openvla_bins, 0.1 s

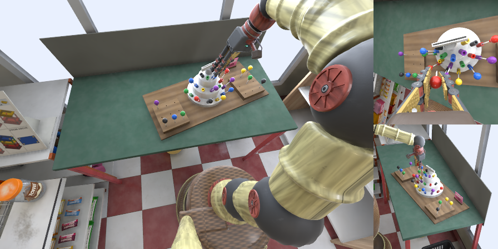R 136 -236 644, -41 39 83, 84 -20 51, 21. Camera 721, 0 -47 -88

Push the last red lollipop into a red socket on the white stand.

143 122 137 128 124 131 23
